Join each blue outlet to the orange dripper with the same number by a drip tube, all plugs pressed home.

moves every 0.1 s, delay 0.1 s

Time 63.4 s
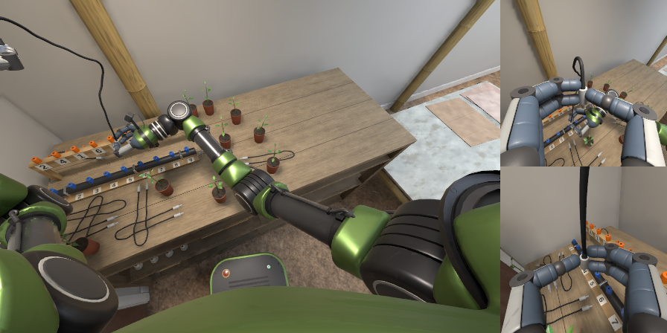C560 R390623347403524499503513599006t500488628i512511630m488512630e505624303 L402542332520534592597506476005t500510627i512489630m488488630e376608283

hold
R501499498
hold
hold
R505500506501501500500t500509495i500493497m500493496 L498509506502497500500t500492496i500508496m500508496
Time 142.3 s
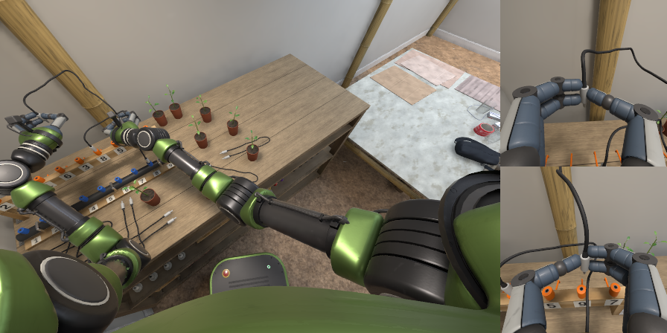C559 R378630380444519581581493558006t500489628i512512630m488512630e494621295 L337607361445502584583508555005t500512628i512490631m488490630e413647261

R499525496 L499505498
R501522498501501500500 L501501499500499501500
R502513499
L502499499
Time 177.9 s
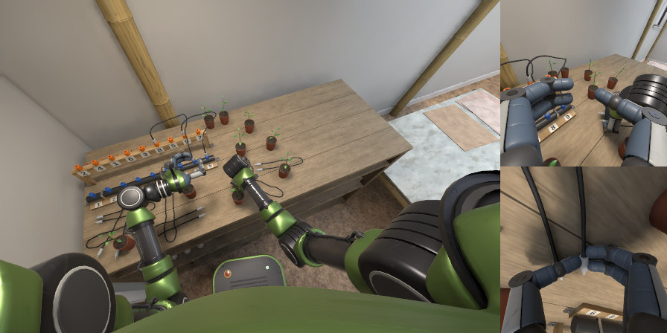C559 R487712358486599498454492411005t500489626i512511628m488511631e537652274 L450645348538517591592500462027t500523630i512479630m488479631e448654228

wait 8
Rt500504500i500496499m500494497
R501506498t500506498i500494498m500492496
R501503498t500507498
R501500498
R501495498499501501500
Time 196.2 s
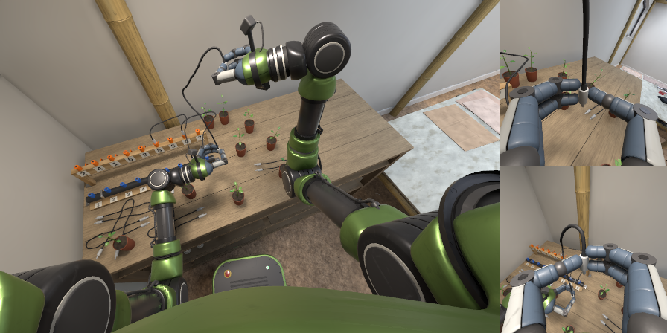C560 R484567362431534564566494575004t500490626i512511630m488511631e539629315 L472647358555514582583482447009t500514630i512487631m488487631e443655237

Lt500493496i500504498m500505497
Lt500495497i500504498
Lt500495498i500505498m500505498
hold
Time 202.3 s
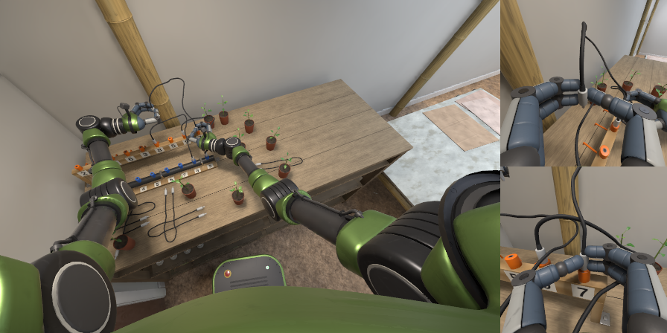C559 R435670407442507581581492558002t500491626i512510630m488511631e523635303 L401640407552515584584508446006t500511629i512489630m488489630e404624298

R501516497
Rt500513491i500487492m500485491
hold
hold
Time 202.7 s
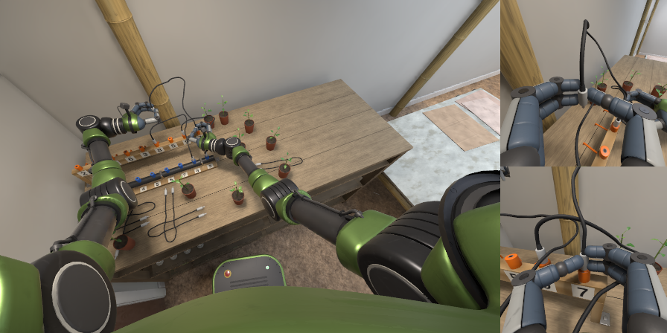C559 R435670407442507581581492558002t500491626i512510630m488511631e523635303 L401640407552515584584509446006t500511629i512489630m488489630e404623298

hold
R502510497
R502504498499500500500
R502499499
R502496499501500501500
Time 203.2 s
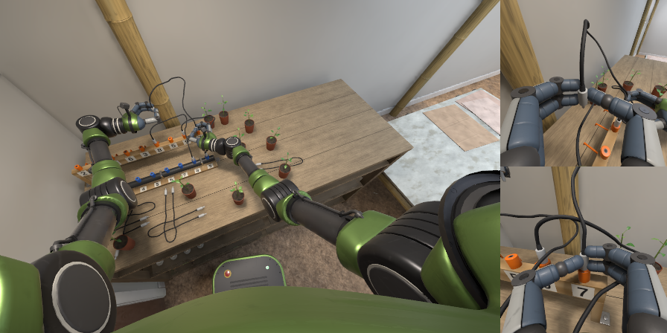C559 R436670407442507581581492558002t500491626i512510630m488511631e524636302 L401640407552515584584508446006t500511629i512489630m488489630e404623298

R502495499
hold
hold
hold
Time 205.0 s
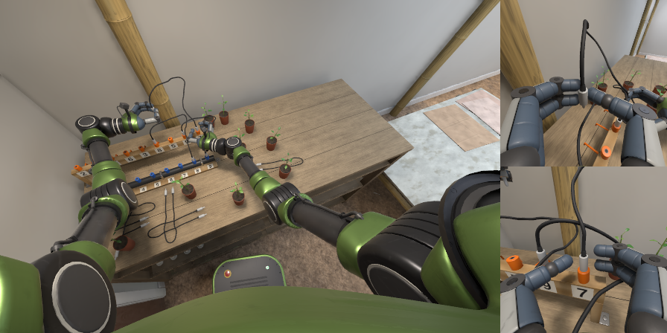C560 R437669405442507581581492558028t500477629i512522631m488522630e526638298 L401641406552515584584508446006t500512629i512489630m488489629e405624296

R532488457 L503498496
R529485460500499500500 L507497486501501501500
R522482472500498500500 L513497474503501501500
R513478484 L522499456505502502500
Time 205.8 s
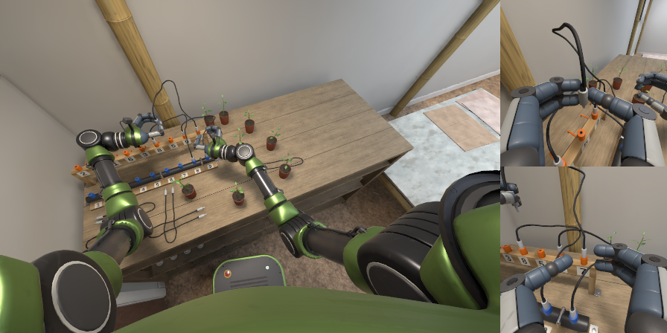C560 R449658388441507580580492559028t500477629i512522631m488522630e539650278 L410642387553512584583514445006t500512629i512489630m488489629e415641279

R503484495 L521562460495498500500
R502491498 L512568478t500490494i500509495m500509495
L506568490t500490495
L502561497
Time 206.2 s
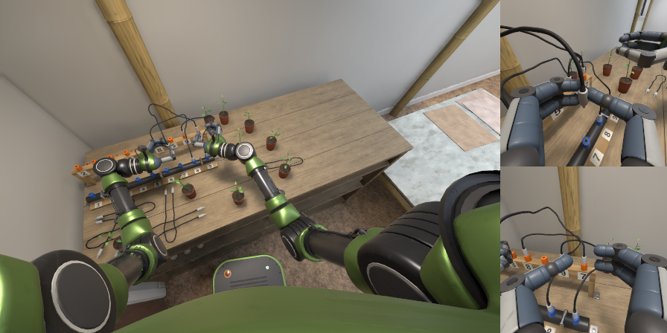C559 R450651387442506581581492558028t500477629i512522631m488522630e539651277 L418661372552515584584512447005t500511629i512489629m488489629e424649265

L501551499
R501499498500500500500 L501540498
L501529498t500489493i500508497m500508497
L501517499
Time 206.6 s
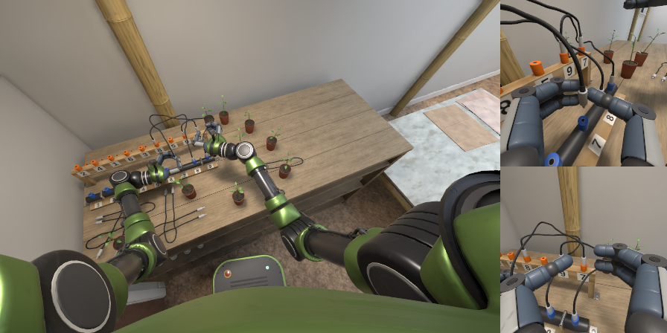C560 R450651387442506581581492558028t500477629i512522631m488522630e539651276 L418681371552515584584511446005t500511629i512490629m488489629e424649265

hold
R501499500
Lt500493496i500506497m500506497
hold
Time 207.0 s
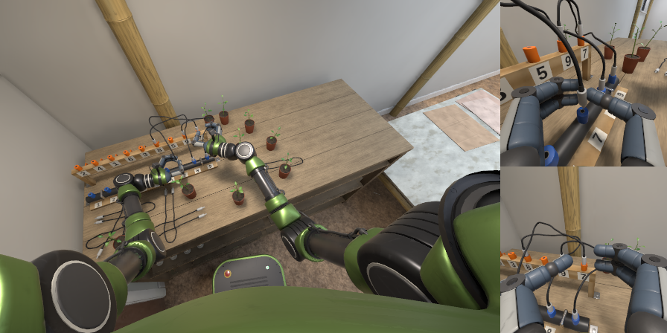C560 R450651387442506581581492558028t500477629i512522631m488522630e539651276 L418686371552515584584511446005t500510628i512489630m488488630e422648267

hold
hold
L501500499500500503500
L501501499501500505500
L501501500501500507500
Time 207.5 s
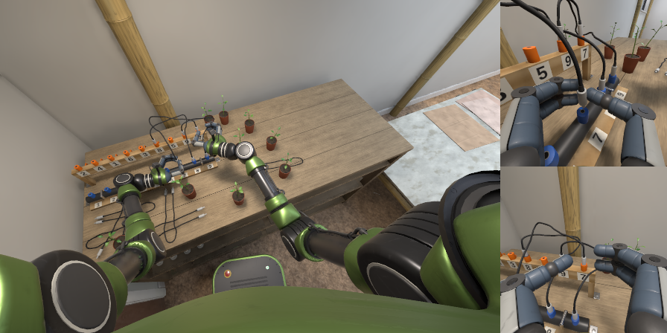C560 R450651387442506581581492558028t500477629i512522631m488522630e539651276 L418686371552516584584512446005t500511628i512489630m488488630e423648267

L501501500501500507500
L501501500
L501502500
L501504499
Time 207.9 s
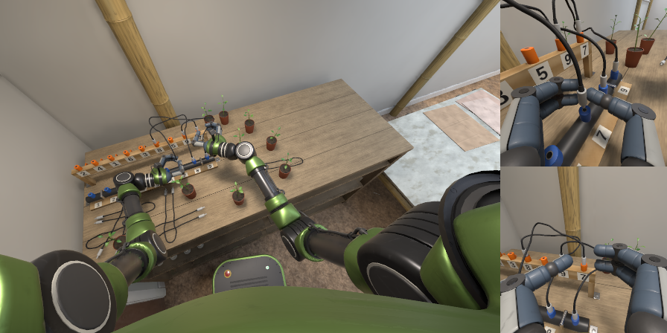C560 R450651387442506581581492558028t500477629i512522631m488522630e539651276 L418687372550519584582519447005t500511628i512489630m488488630e423649266

L501505499
L501506499
L501505499
hold
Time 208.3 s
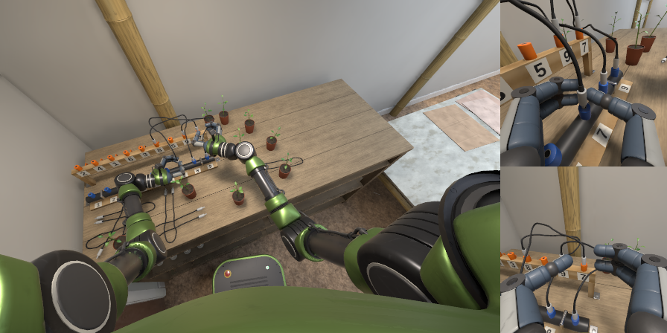C560 R450651387442506581581492558028t500477629i512522631m488522630e539651276 L418689372550519584582519447005t500511628i512489630m488488630e423648267

hold
L501501499t500492495i500507496m500507496
Lt500491494i500508496m500508496
Lt500490494m500509496
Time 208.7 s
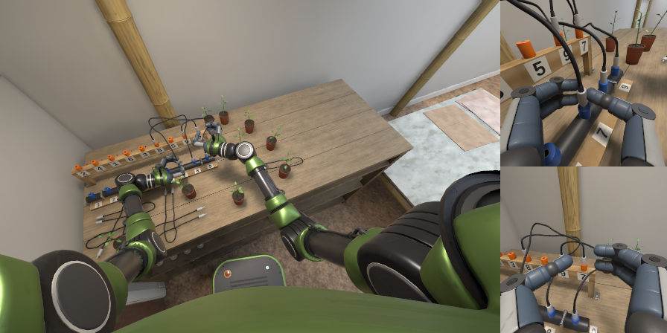C559 R450651387442506581581492558028t500477629i512522631m488522630e539651277 L418689372550519584582519447005t500510628i512489630m488488630e423648267

L501501499t500488492i500511494m500511494
L501504499t500484489i500514492m500514492
L501506498499500500500t500484488i500515491m500515491
L502509498
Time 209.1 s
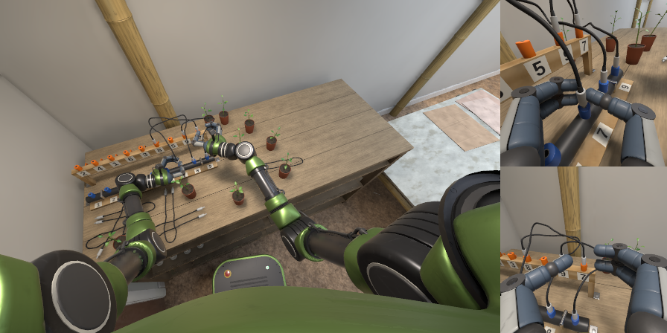C559 R450651387442506581581492558028t500477629i512522631m488522630e539651277 L418690372550519584582519447003t500509627i512489630m488488630e423648267

L502511498t500486490
L502512499
L502512499t500491495i500508494
L501512497498500499500
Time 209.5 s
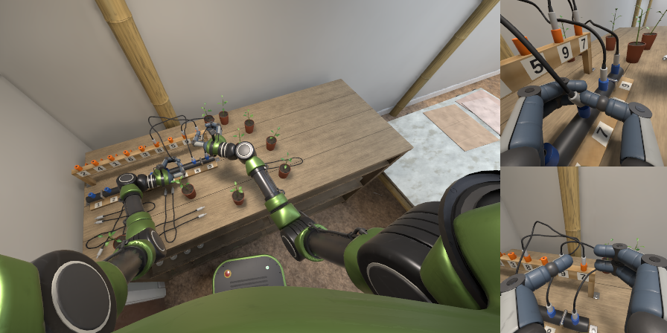C559 R450651387442506581581492558028t500477629i512522631m488522630e538651277 L418691373550519584582520446000t500503621i512496627m488487631e422648269

L499511496
hold
L499510496
hold
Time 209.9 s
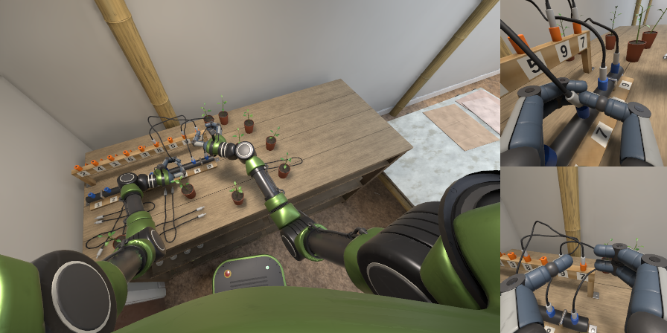C559 R449651388442506581581492558028t500477629i512522631m488522630e538651277 L418692373550521584582520446000t500502621i512496627m488487631e421648269

hold
L498506496500500499500
L498502496
L497499497
L497497497501500498500t500492497i500508496m500518490
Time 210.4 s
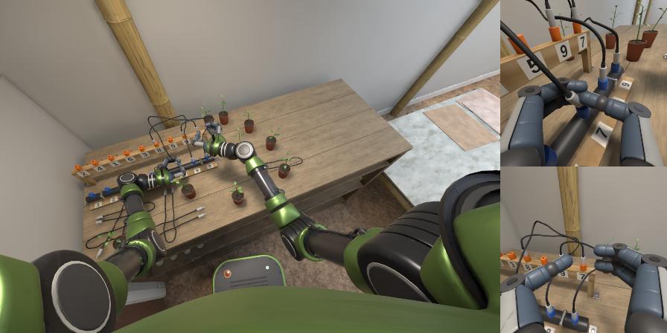C559 R450651387442506581581492558028t500477629i512522631m488522630e538651277 L418691373550521584582520446000t500502621i512496627m488487632e422648268

L497497497
hold
L498498497t500490494i500508495m500518488
hold
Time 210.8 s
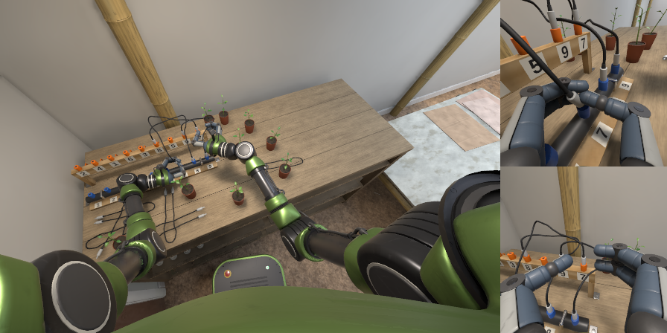C560 R450651387442506581581492558028t500477629i512522631m488522630e539651276 L418691372550520584582519446000t500503623i512498628m488488633e423648267

hold
L498500497
L499502497
L499504497499500500500
L499507497
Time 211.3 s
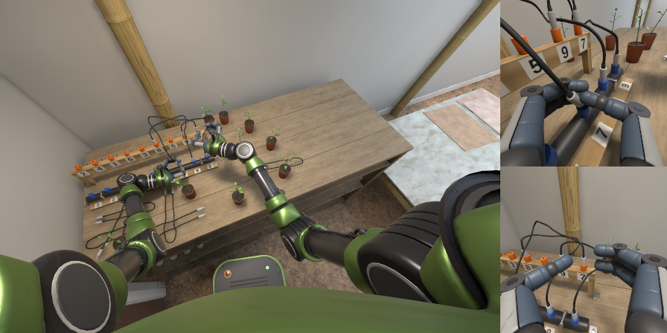C560 R450651387442506581581492558028t500477629i512522631m488522630e539651276 L418691372550519584582520446000t500502622i512498628m488488633e422648267

L499509497
L500511497
L500512497498500499500
L501514498
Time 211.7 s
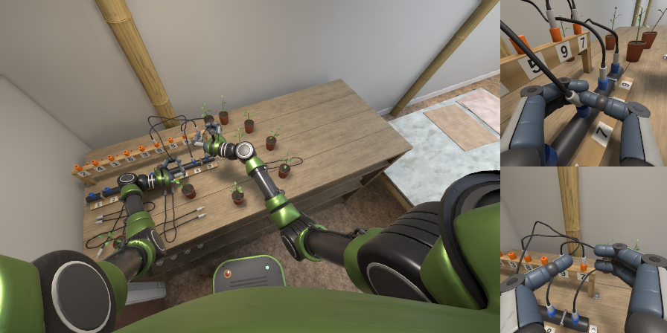C559 R450651387442506581581492558028t500477629i512522631m488522630e538651277 L418692373550520584582520446000t500502622i512498628m488488633e421648269

L500514496
L498513495
hold
L498513495
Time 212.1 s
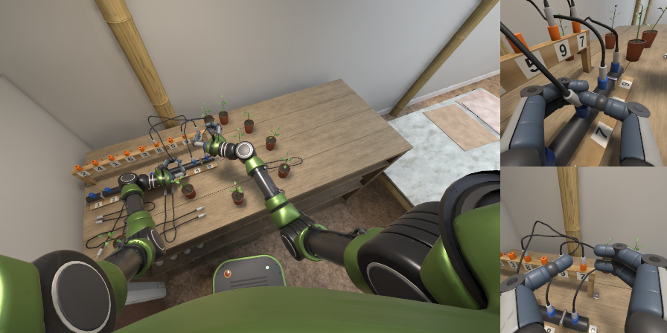C559 R449651388442506581581492558028t500477629i512522631m488522630e538651278 L418692373550520584582520446000t500502622i512498627m488488632e421647270

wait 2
L498508496
L497504496500499498500
L496500496
L496497496
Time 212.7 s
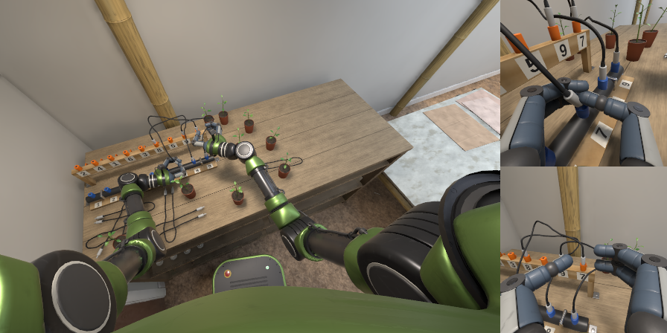C559 R449651388442506581581492558028t500477629i512522631m488522630e538651277 L418692373550520584582520446000t500502622i512498627m488489632e421648269

L496496496
hold
hold
hold
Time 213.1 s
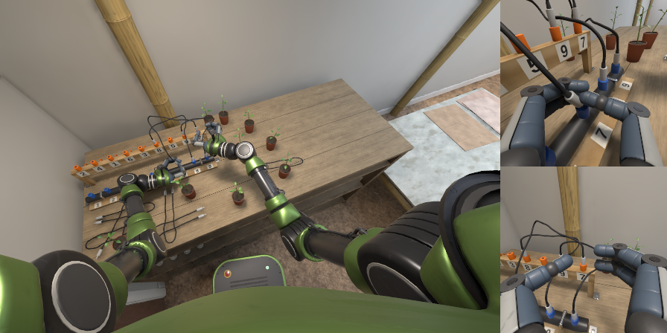C560 R450651387442506581581492558028t500477629i512522631m488522630e539651276 L419691372550520584582519447000t500502622i512498627m488490633e423648267

L499498498500501503500
L501498499499501507500t500489495i500508495m500518488
L502499499499502511500
L502500498499503515500
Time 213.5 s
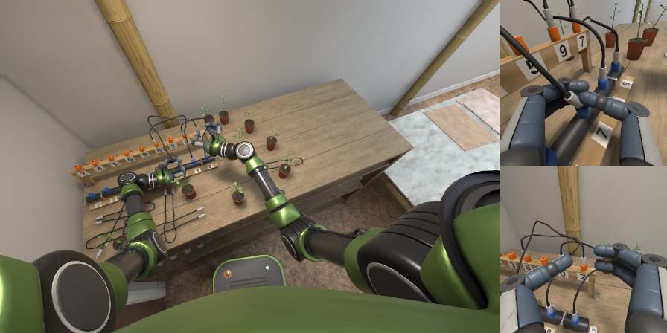C560 R450651387442506581581492558028t500477629i512522631m488522630e539651276 L419691372550522584581523446000t500501623i512498628m488491632e423648267

L502502497498504517500t500489494i500510494m500516489
L502503496498504519500t500489493i500511493m500515489
L503503496498504518500m500515489
L502503496498504517500i500512492m500515489
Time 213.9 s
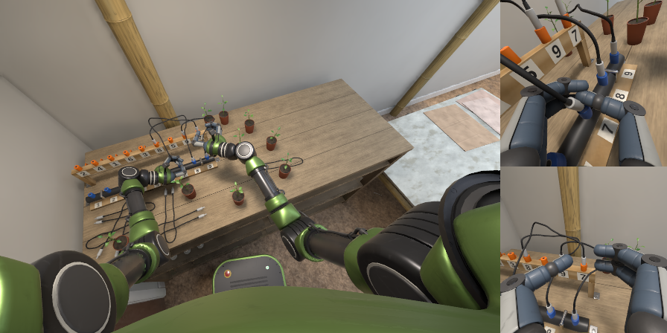C560 R450651387442506581581492558028t500477629i512522631m488522630e539651276 L420692373548534581572538442000t500499624i512497628m488495631e425649266

L502503496498503512500t500497499i500506497m500509494
L502503497498502507500t500498500i500506498m500508495
L501502497499500503500t500489492i500513492m500515489
Lm500516489
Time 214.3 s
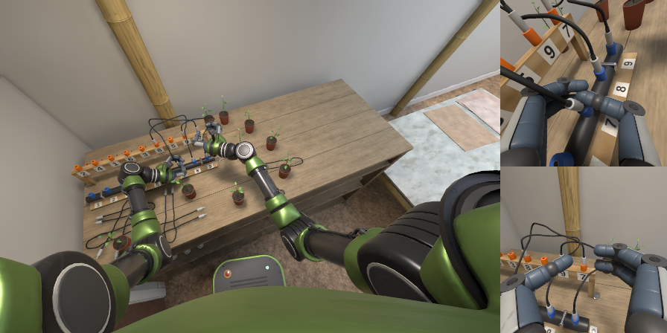C560 R450651387442506581581492558028t500477629i512522631m488522630e539651276 L421693372545541579564547439000t500499625i512497629m488495631e427650265

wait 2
L501502496t500489491
hold
L501502497m500516489
L502499499500500500500
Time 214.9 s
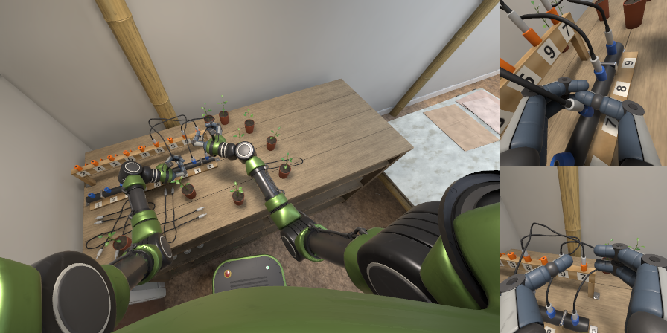C560 R450651387442506581581492558028t500477629i512522631m488522630e539651276 L421693373545542579564547439000t500498624i512498629m488495631e428650265

L503497501
L504497502i500513492
L504498502500500500500t500507505i500498502m500499500
L503498501
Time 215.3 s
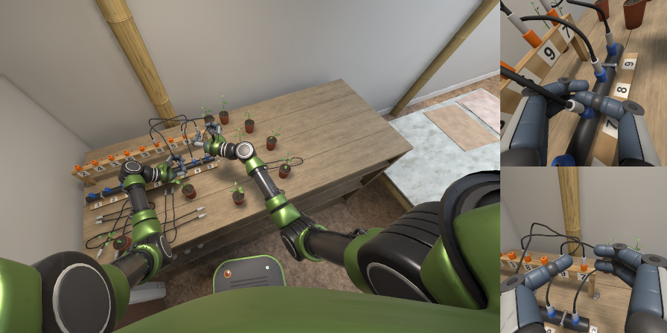C560 R450651387442506581581492558028t500477629i512522631m488522630e539651276 L421692373545542579563547439000t500498624i512498629m488498630e428650265

Lt500488491i500513492m500514490
Lt500486489i500515490m500515489
Li500514490
Lt500487490
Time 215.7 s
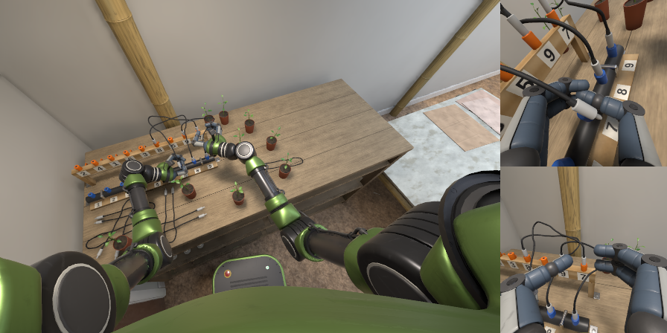C560 R450651387442506581581492558028t500477629i512522631m488522630e539651276 L422692374545542579563547439000t500499625i512499630m488499630e428650265

hold
hold
Lt500490493i500511493m500511493
Lt500493496i500508495m500508495
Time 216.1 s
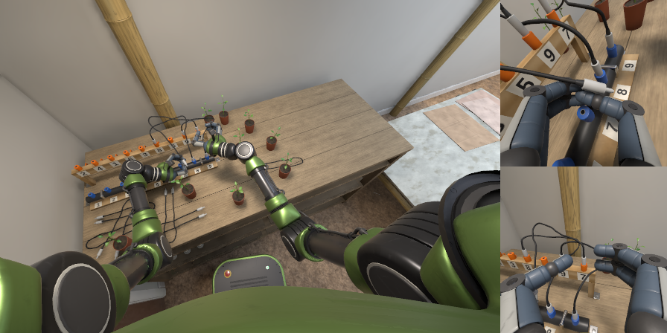C560 R450651387442506581581492558028t500477629i512522631m488522630e539651276 L422692374545542579563547439000t500498625i512499629m488499630e428650265

Lt500506504i500497501m500497501
Lt500508504i500495501m500496501
L501499500t500514504i500489501m500490501
Lt500520503i500484500m500484500
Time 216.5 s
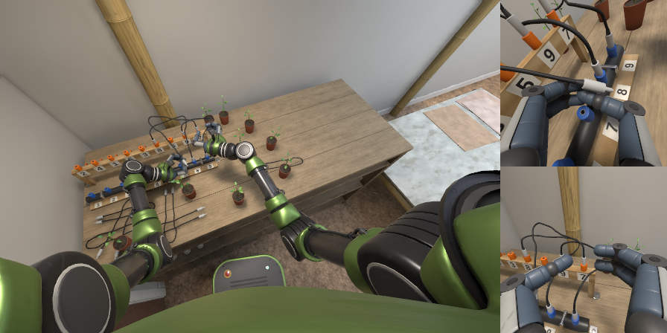C560 R450651387442506581581492558028t500477629i512522631m488522630e539651276 L422692374545542579563547439000t500501626i512497631m488497631e428650265

Lt500519502i500484500m500484499
L500499500500499498500
L499498499499498493500t500505500
L498497499498497489500
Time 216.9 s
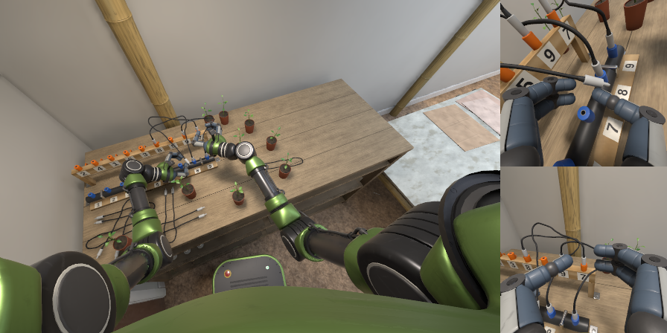C560 R450651387442506581581492558028t500477629i512522631m488522630e539651276 L422692374545542579564547439024t500521630i512480631m488481630e428650266

L498497499497497486500
L498496500497497486500
L498496499497497486500
L498496499497497486500
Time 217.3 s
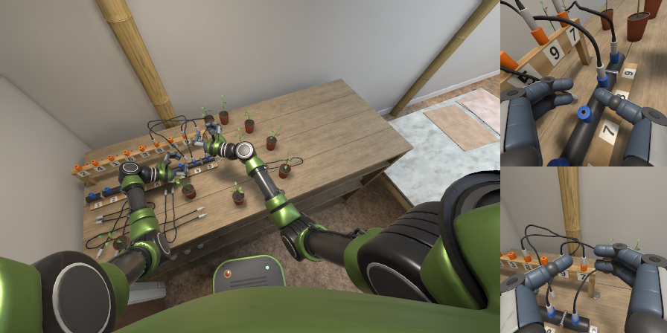C560 R450651387442506581581492558028t500477629i512522631m488522630e539651276 L421691374548537580572535440027t500523630i512478631m488479630e426649267

L498496499497497485500
L498496500497497485500
L498496500497497485500
L498496499497497486500
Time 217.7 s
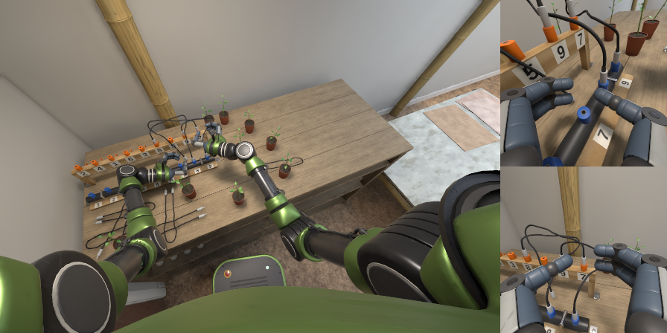C560 R450651387442506581581492558028t500477629i512522631m488522630e539651276 L420690374551531580579519442027t500523630i512478631m488479630e423647269

L498496499498497486500
L499497499498498489500
L500498499499499493500
hold
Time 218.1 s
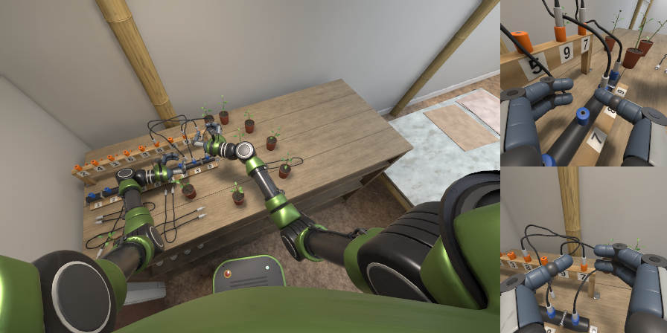C560 R450651387442506581581492558028t500477629i512522631m488522630e539651276 L419689374553525581583503445027t500523630i512478631m488479630e421646271

hold
hold
Rt500501500i500499500m500499500 L499486495
Rt500505498i500496499m500497499 L496472491
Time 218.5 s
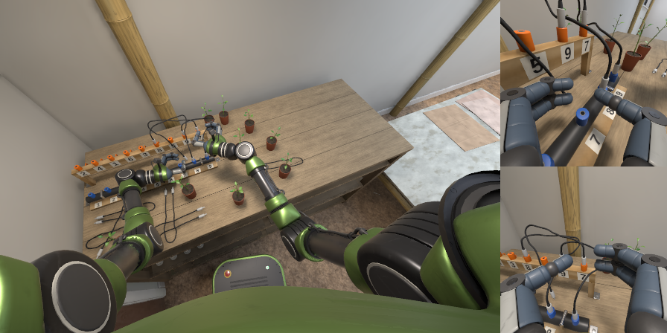C560 R450651387442506581581492558028t500477629i512522631m488522630e539651276 L419689374554524581583501445027t500523630i512478631m488479630e421646271

Rt500502500i500499500m500499500 L492453486
R500499498500500499500t500505498i500496499m500496499 L489442482501500501500
R493498497500497495500t500501500i500499500m500499500 L486441479503498504500
R483498495500495489500t500505498i500496499m500496499 L483449477505495508500
